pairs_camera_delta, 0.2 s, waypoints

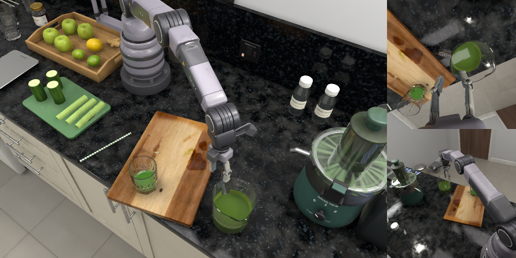R 68 111 828, 3 67 75, 70 52 -49, 36. Camera 883, 0 -64 -76

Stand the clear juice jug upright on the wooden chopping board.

position x=-1 y=+5 z=+6 rotation rx=-0.1 ry=+0.0 rz=-0.1
